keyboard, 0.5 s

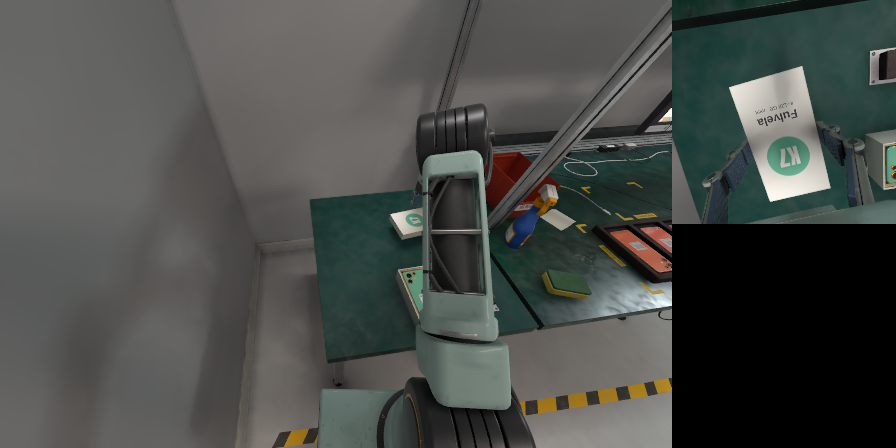R 299 617 625, 0 100 1, 27 1 -96, 101. Base. Camera 692, 0 72 70, 100 0 0

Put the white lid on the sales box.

> a15 r15 s89 e34 x2
